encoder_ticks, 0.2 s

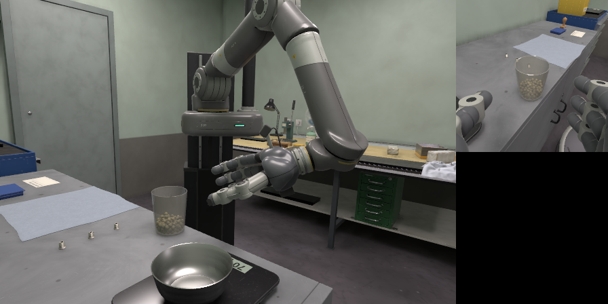R joints -25 58 2 93 -83 106 -145, 527 4 1008, -16 -91 -37, -98 18 0, 113, tips 0 -70 176, 30 67 178, 0 67 178, -30 67 178. Torso joints 878. Camera 1154 -46 1206, -98 10 -18, 10 100 2
1765,2706,2076,3110,1098,3259,395,113,0,-70,176,30,67,178,0,67,178,-30,67,178,878

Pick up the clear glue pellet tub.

1774,2706,2076,3121,1098,3245,408,107,0,-64,176,30,63,178,0,63,178,-30,63,178,878
